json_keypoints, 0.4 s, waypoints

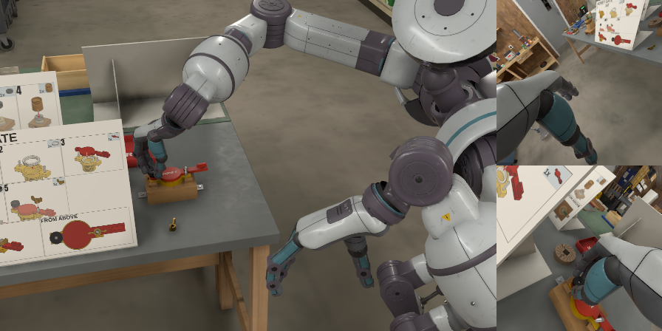R 836 -93 82, 2 -1 -100, 71 -71 2, 18, tips 21 39 153, 34 76 155, 9 78 154. L 479 496 265, 0 0 -100, -100 0 0, 119, tips 21 14 152, 30 -130 154, 6 -130 154. Base. Camera 606 1170 925, -1 -83 -55, -100 1 0
{"right": {"points": [833.6, -91.7, 202.2, 822.9, -79.7, 81.8, 849.8, -106.5, 82.7], "thumb": [21.1, 38.6, 153.1], "index": [33.6, 76.3, 154.7], "middle": [9.4, 77.8, 153.8]}, "left": {"points": [479.4, 496.1, 384.9, 410.0, 496.1, 264.9, 549.0, 496.1, 264.9], "thumb": [21.4, 13.5, 151.9], "index": [29.9, -129.6, 153.6], "middle": [5.7, -130.1, 154.5]}, "base": [0.0, 0.0, 0.000]}

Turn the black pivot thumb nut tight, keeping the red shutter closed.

{"right": {"points": [833.9, -92.0, 202.4, 822.5, -79.6, 82.0, 851.3, -106.8, 82.9], "thumb": [21.2, 37.5, 153.1], "index": [33.7, 77.3, 154.7], "middle": [9.4, 78.8, 153.9]}, "left": {"points": [479.5, 495.8, 385.1, 410.1, 495.8, 265.0, 549.1, 495.7, 265.1]}, "base": [0.0, -0.1, 0.000]}
